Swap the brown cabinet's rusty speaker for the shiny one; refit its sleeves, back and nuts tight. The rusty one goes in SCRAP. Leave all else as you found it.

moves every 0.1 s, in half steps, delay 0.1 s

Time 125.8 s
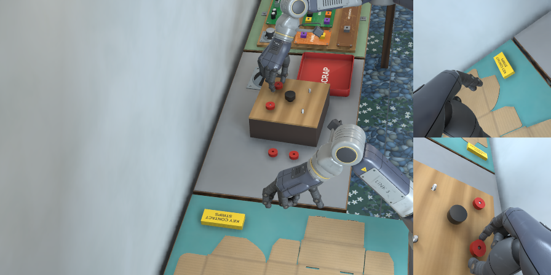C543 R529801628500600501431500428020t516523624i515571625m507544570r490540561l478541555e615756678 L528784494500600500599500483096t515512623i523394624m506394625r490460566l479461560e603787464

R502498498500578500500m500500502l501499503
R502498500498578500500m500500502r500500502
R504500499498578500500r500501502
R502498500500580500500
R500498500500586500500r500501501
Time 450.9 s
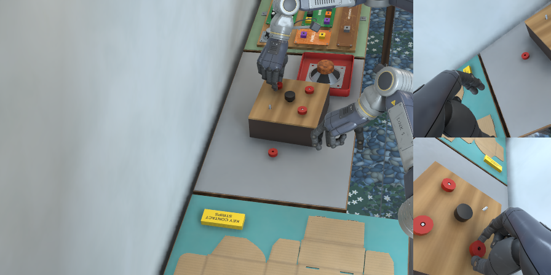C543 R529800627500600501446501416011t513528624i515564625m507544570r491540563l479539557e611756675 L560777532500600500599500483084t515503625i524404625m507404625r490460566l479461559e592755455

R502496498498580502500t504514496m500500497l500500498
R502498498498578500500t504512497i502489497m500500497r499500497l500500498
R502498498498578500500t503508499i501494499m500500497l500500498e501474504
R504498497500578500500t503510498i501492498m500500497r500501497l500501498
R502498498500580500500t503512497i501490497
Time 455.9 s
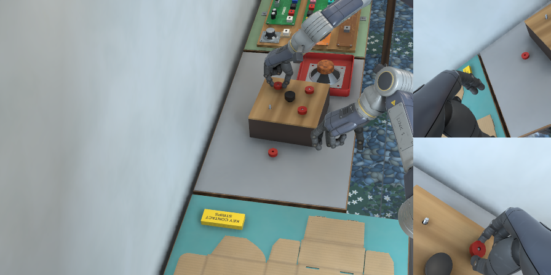C543 R529801627500600499411500545011t514528624i515564625m507544564r490542556l478541552e610746675 L560777532500600500599500483084t515503625i524404625m507404625r490460566l479461559e592755455

R499496496502608500500r499501499e421506414
R499496496502596502500
R501496496502576502500
R501496496500548500500e472500457
R499496496500520500500
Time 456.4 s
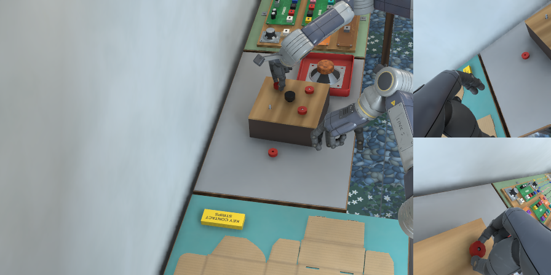C543 R530801627500600500476500597011t514528624i515564625m507545563r490543556l478542551e593748657 L560777532500600500599500483084t515503625i524404625m507404625r490460566l479461559e592755455

hold
hold
R502498500
hold
hold
hold
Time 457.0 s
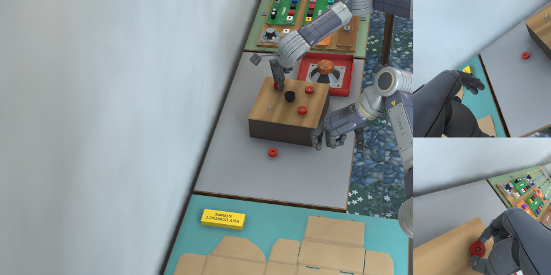C543 R530801628500600500480500598011t514528624i515564625m507545563r490543556l478542551e592747655 L560777532500600500599500483084t515503625i524404625m507404625r490460566l479461559e592755455

R502498500
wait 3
R499498496500484500500t502509498i501490497
R497496494500464500500t501503499i501497499
R497496496500434502500t500499500i500501500e531486546
R498498498500406502500t500497500i500501500
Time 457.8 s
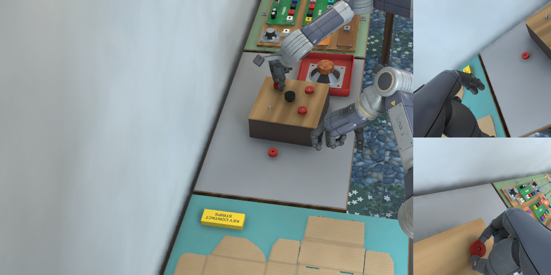C543 R530800627500600500468500595012t515528624i515565625m507545563r490543556l478542551e593747657 L560777532500600500599500483084t515503625i524404625m507404625r490460566l479461559e592755455

R502498500500394500500t500496500i500502500e570494579
R504498499500392500500t499495500i500504500m500500501r500500501
R504498501500400500500t500496500m500499505r500497503l501498503e571504561
R502500502500406500500t500499500i500503500m500498507r500498506l501498506e556494543
R502500502500414500500m500499507r500499504e547492534
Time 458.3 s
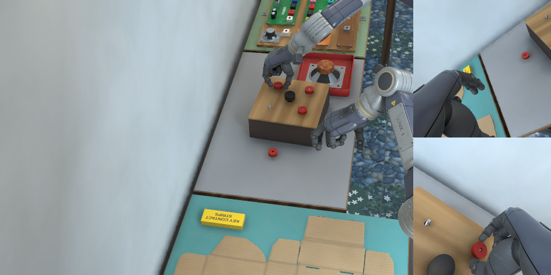C543 R529800627500600500404500528020t514522624i515570625m507545565r490541557l478541552e610745676 L560777532500600500599500483084t515503625i524404625m507404625r490460566l479461559e592755455

R500498502498422502500m499500506r500501505l500500502
R500498500498424500500m500500502l500500502
R500496502500426500500m500500502r500501503
R502500502500426502500m500500502r500500502e495536493
R502500500500424500500l501500502
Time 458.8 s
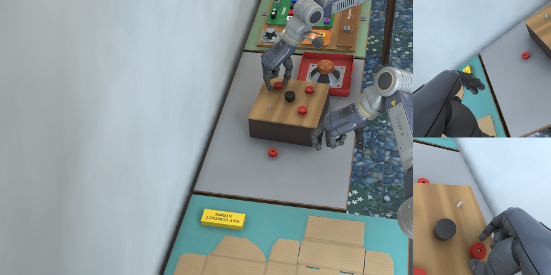C543 R529800627500600500411500454020t515523624i515571625m507543572r490541564l478539558e618749681 L560777532500600500599500483084t515503625i524404625m507404625r490460566l479461559e591755455

R502500500500418500500r500499501
R502500500500410500500
R502500500502402502500
R502500498502396502500
R502498500502406500500t500504501i500495500
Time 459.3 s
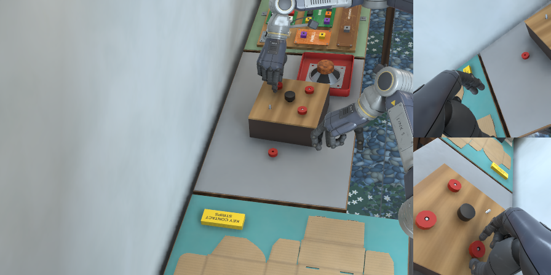C543 R529800627500600500474500404020t515523624i515571625m506543574r490540566l479539560e607756671 L560777532500600500599500483084t515503625i524404625m507404625r490460566l479461559e592755455

R502498500500426500500
R504496499500460500500t500504500i500495500
R504498501502504500500t500503500e500494502
R503500504502546502500t501506499i501496499m500500499l500500499e537508549
R505500503500582502500t501511497i501491497m500500497r500500497l500500498
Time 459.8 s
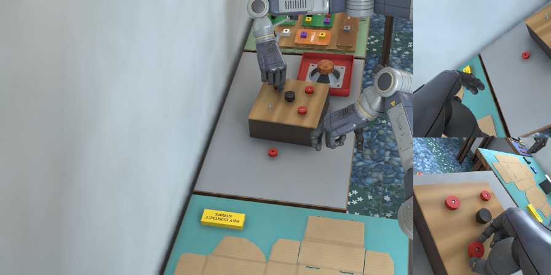C543 R529800627500600500523500403014t514526625i515566626m506543574r490540566l479539560e595752659 L560777532500600500599500483084t515503625i524404625m507404625r490460566l479461559e592755455

R504498501500600500500t502513496i501488496l500500497
R504496499498602500500t504513496i502487496m500500497r500500497e576510564
R504496497498598500500m500500497r500500497l501501498
R504496497498588502500i502488497m500500497l501501498
R503496495498580502500m500500497r500500497l501501498e532470526
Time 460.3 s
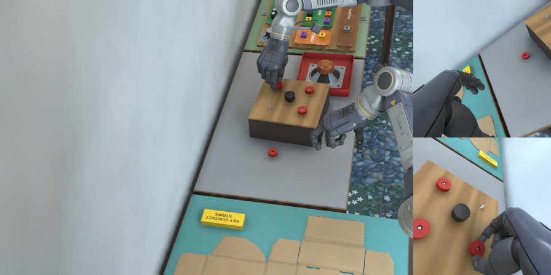C543 R529801627500600501441501419010t512529624i516565625m506543570r490540562l479540556e614755677 L560777532500600500599500483084t515503625i524404625m507404625r490460566l479461559e592755455

R505496495498578502500
R505496495498576500500m500500497r500501497l500500498e501472504
R503496494498576500500
R503496494500578500500t506512497m500500497r500501498l500500498
R503496494500582502500
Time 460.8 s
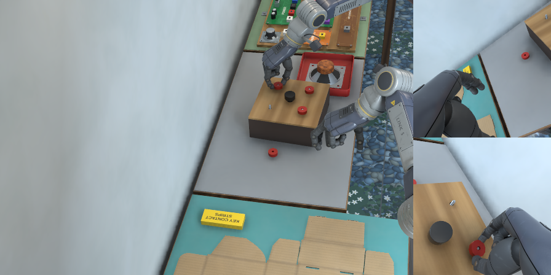C543 R529801628500600500402500481010t512529624i515565625m507543565r490541558l479541553e618748681 L560777532500600500599500483084t515503625i524404625m507404625r490460566l479461559e592755455

R501496492500588502500e444486461
R501496492500598500500m500501499r500501499l500501499e427490444
R499496492500606502500e422500430
R499496492500608502500e422506420
R499496492500604502500m500501500r499501499e430506417
